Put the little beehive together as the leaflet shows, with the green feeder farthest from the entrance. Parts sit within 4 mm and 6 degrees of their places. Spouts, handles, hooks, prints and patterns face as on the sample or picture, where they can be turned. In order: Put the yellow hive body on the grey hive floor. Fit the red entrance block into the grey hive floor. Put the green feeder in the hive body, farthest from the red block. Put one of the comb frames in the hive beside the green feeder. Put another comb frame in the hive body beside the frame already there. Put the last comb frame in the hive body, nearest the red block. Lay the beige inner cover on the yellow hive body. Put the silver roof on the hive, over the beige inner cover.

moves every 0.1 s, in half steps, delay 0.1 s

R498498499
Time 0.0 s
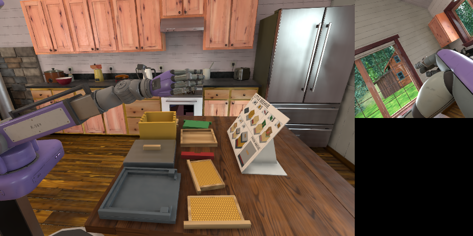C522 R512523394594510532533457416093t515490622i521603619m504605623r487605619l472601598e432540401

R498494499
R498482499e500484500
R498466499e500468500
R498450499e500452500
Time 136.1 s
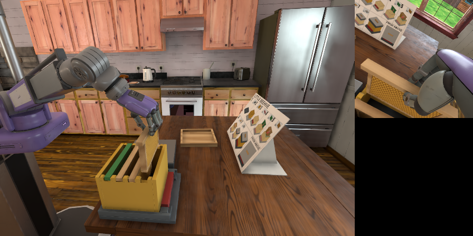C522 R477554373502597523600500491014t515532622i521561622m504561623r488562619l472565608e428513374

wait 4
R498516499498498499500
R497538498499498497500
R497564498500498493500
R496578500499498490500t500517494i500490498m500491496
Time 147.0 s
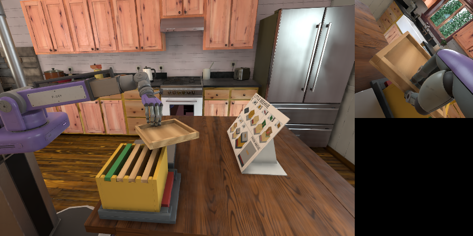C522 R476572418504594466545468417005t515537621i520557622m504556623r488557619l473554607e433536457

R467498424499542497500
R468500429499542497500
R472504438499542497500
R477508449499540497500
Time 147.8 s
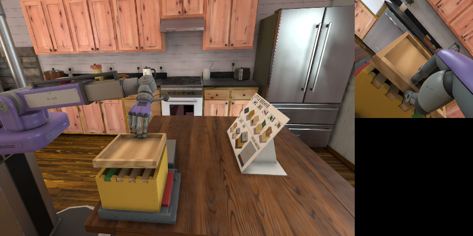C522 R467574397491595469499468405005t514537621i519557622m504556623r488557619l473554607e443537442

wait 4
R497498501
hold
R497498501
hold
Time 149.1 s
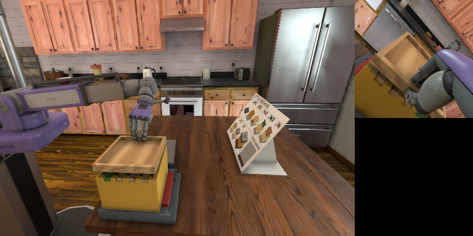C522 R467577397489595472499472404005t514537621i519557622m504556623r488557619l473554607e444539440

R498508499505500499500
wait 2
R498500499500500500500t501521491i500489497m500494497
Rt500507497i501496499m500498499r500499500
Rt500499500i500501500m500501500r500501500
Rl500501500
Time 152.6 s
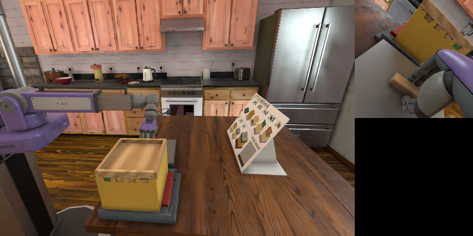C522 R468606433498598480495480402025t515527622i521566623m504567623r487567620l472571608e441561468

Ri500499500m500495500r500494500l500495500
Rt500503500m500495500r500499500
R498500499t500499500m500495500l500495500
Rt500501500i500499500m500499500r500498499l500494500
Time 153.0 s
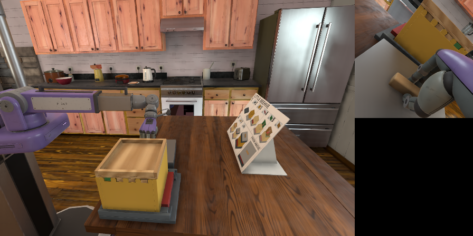C522 R468607433498598480495480402018t515530622i521563623m504562623r487562620l472567608e441561468

Rt501509497i500494498m500497498l500493500
Rt502518493i500489497m500495497r500497499
Rt503523491i499487497m501493497r501497499
Ri499489497r501496499
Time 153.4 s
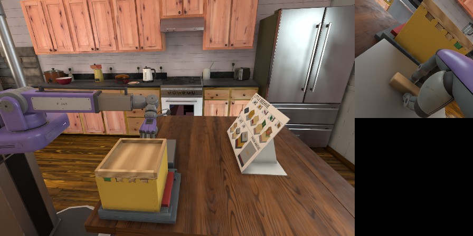C522 R468607433498598480495480402015t515531621i521561622m504561623r487562619l472560608e441561468

Rt502521492
Ri500488497m500493497
hold
hold
R498482499504500498500
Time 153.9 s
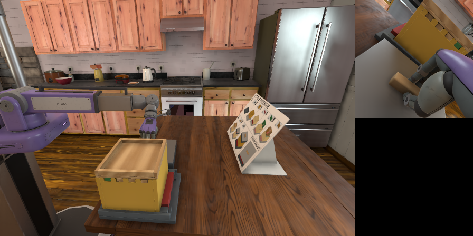C522 R468607433498598480495480402014t515532621i521560622m504561623r488561619l472559608e441561468

R499466497508500498500
R498454496508500498500
R497450498507500500500
R497464498
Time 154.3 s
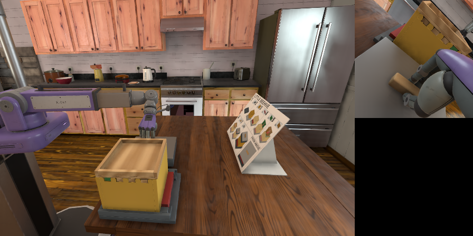C522 R468601433500599485495485401014t515531622i522559622m504560622r488560619l472559608e441556466

hold
hold
hold
Rt502523490i499491497m500495498
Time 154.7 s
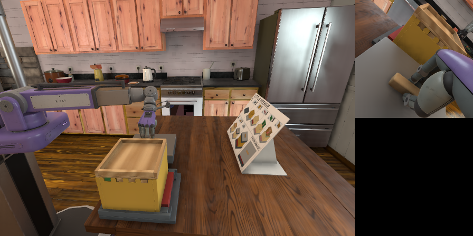C522 R468598433499599486495486401014t515531622i522559622m504560622r488560619l472559608e441552465

R497492501
R496466502501496503500
R495436504500490504500
R492406505499486506500
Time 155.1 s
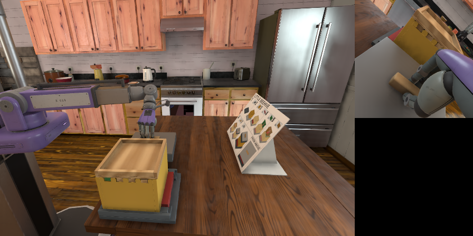C522 R468594433498599486497486401014t515531621i521560622m504560622r488560619l472559608e441550465

R492388505498482508500
R491378504498480508500
R491378499498476508500
R491384488500472507500
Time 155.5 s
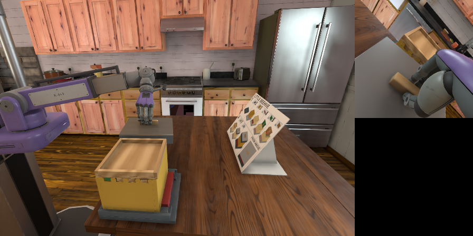C522 R466572435495599484510484402014t515531621i521560622m504560622r488560619l472559608e438533467

R493394473500466507500
R493414454501462505500
R494436440504460505500
R494456429506460501500
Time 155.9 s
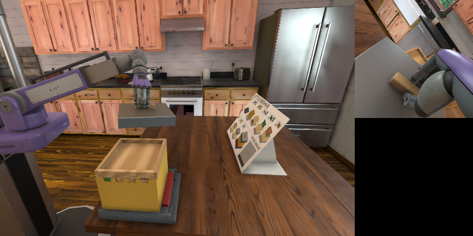C522 R465553428494598483535486407014t515531621i521560622m504560622r488560619l472559608e432516461

R494472424504460500500
R495484420505458499500
R497494421505458499500
R495498420504458498500
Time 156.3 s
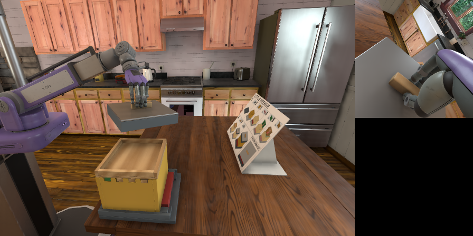C522 R465548413498599487560491421014t515531621i521560622m504560622r488560619l472559608e424510444

R495502420504460498500
R495508420504460498500
R497512421505458496500
R496514422503458495500
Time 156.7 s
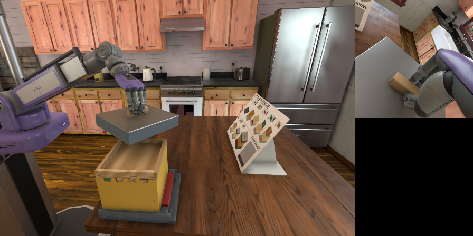C522 R465550397502599490580492441014t515531621i521560622m504560622r488560619l472559608e417510425

R495514427503460495500
R497516432503460495500
R496518437505460496500
R496520449505460496500
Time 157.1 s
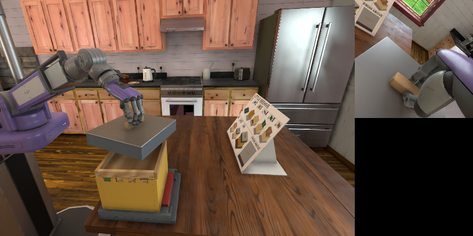C522 R465553383508600494594491466014t515531621i521560622m504560622r488560619l472559608e412513405

R495520457503462495500
R497518470502468497500
R498512480502478497500
R499506490501488498500
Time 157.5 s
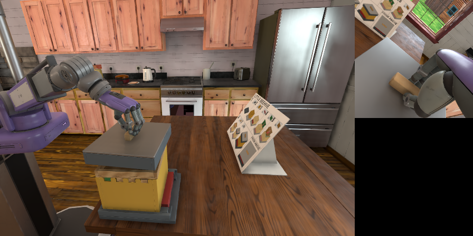C522 R464558375511599499599489490014t515531621i521560622m504560622r488560619l472559608e410518389

hold
hold
hold
hold
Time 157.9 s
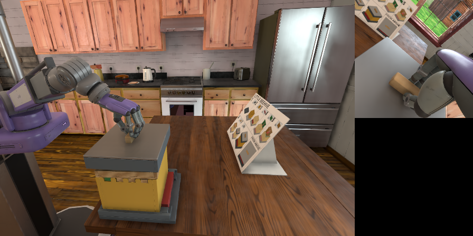C522 R464559374512599500599488493014t515531621i521560622m504560622r488560619l472559608e410519386

hold
R498496503t501522490m501495498
hold
hold
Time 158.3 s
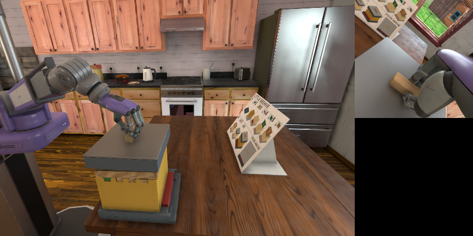C522 R464559375512599500599488493014t515531621i521560622m504560622r488560619l472559608e410519387

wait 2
R497500501500498500500
R498506499498496499500
R498508499498496499500
R498508499498496499500
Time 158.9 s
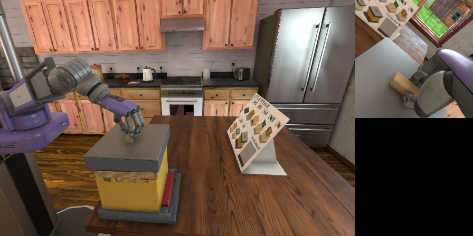C522 R464560375512599500599488494014t515531621i521560622m504560622r488560619l472559608e410520386

R497508501
R497510501
R499508502
R500508500
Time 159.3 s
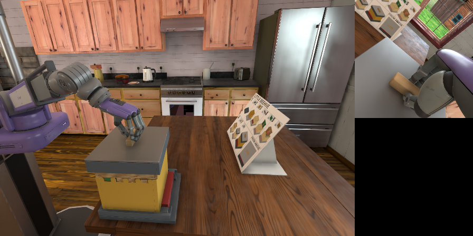C522 R464562374512599499599488496014t515531621i521560622m504560622r488560619l472559608e410522386

R497508501
R497510501
R497508501
R497508501498502499500
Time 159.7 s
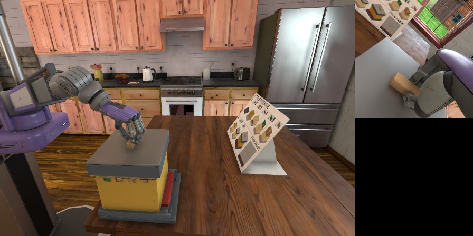C522 R464565374512599499599488496014t515531621i521560622m504560622r488560619l472559608e410524386

R497508501
R497508501
R498508499
R497510501
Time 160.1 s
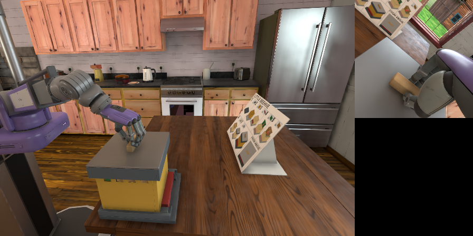C522 R464567374513599498599487495014t515531621i521560622m504560622r488560619l472559608e410526387

R497510501
R499508502
R500506500
R497508501
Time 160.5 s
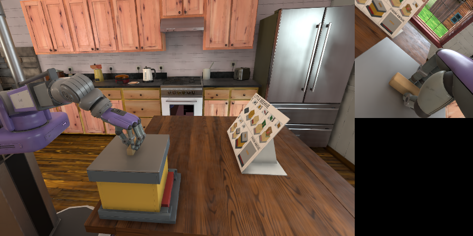C522 R464570374513599498599487495014t515531621i521560622m504560622r488560619l472559608e410528387

R497504501
hold
hold
R497498501t500519493i500492498m500496499r500499500
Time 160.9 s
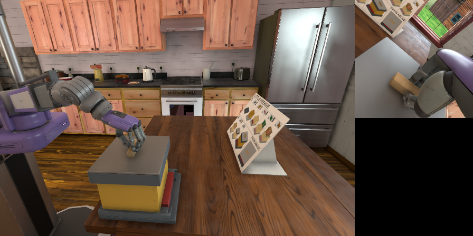C522 R464571374513599498599487495014t515531621i521560622m504560622r488560619l472559608e409530387

R497500501t500508497i500497499m500498499
Rt500499500i500501500m500500499r500500499
R500498500m500501500r500500499l500501500
Ri500501500m500501500r500501500l500502500
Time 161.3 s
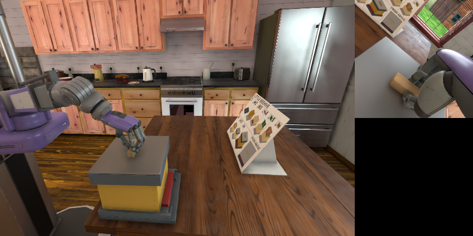C522 R464572374513599498599487495016t515530621i521560622m504561623r488561619l472559608e409530387

R499496502t500500499i500501500m500501500r500502500
R497480501t500499499i500502500m500503500r500503500l500504500
R496460502t500497500i500503501m500503500r500503500l500504500
R484444507t500495500i500507500m500507500r500507500l500509500
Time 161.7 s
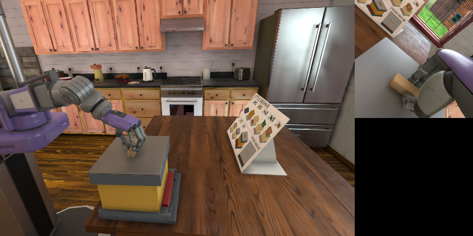C522 R464570374513599498599487495019t515529621i521562623m504562622r488563619l473561608e410529387

R473436514t500493501i500510500m500509500r500510500l499512500
R460426520t500491501i500511500m500511500r500511500l500512499
R454420521t500490501i500512500m500512501r500512500l500512499
R458428519t500489500i500512499m500512500r500511500l501510498
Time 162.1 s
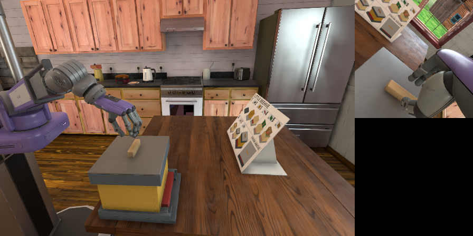C522 R460558377513599498599487495035t515522622i521572624m504572623r488572619l472573608e405518389

R467446515t500491500i500510499m500510500r500510500l500509498
R483470509l500507498
R493488503
hold
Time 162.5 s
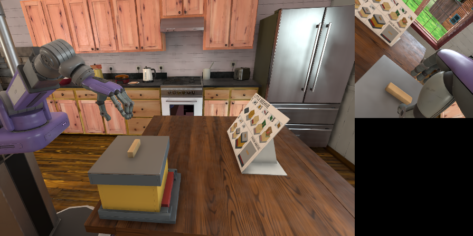C522 R453546380513599498599487495058t515511622i521584623m504584623r488585619l473584606e400509392

hold
hold
hold
R500500500
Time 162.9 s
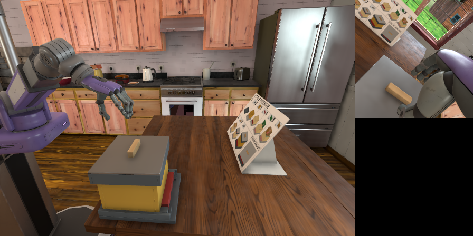C522 R453546380513599498599487495060t515510622i521585623m504585623r488585619l473586605e400509392

hold
hold
hold
hold
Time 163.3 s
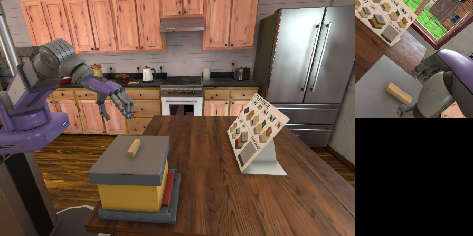C522 R453546380513599498599487495060t515510622i521585623m504585623r488585619l473586605e400509392

done
